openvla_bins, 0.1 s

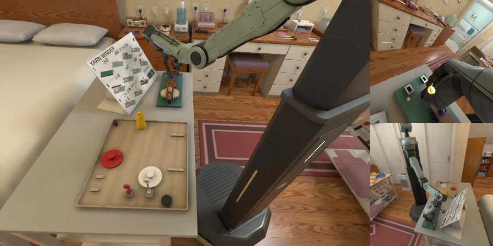R -83 -345 1129, -5 71 71, 92 -24 31, 20, tips 21 37 148, 31 73 150, 8 78 150, -13 51 67. Base. Camera 630, 5 -71 -70

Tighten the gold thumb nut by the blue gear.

128 128 128 128 130 129 44 128 128 128 128 128 128 129 129 128 128 128 128 128 128 128
